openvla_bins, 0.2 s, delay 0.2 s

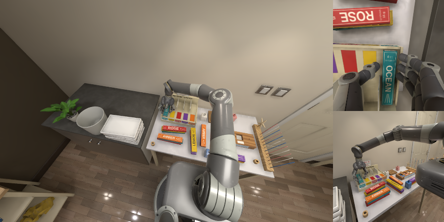R 1 -6 1045, -9 65 76, -97 -22 8, 46, tips 0 -36 176, 30 34 178, 0 34 178, -30 34 178. Base. Camera 951, 0 -61 -80

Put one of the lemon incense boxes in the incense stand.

154 156 105 129 125 124 87 128 128 128 128 128 128 128 128 128 128 128 128 128 128 128
